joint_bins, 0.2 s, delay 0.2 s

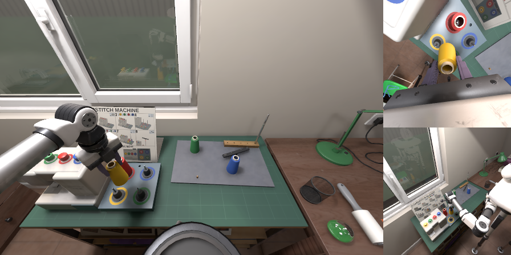R joints -107 103 80 121 73 91 107, 526 281 224, 0 -1 -100, 85 -53 1, 42. Torso joints 621. Base. Head 0 42. Camera 253 0 659, 74 0 -67, 0 -100 0

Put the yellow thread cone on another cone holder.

124 126 130 127 130 128 133 85 128 128 128 128 128 128
